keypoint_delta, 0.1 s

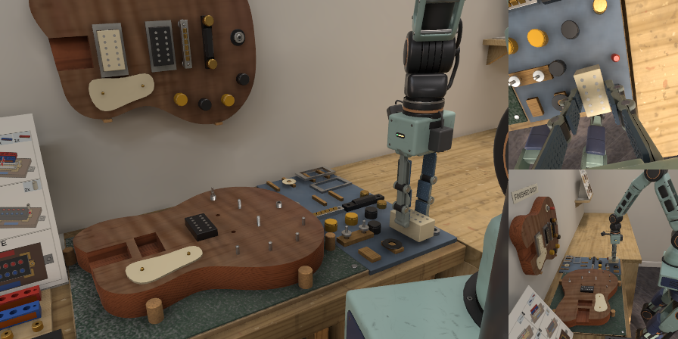R 272 351 667, 0 100 0, 88 0 48, 37. Base. Camera 412, -2 36 93, 100 5 0

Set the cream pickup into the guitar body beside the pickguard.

R488468498505499503495499498 B500500500
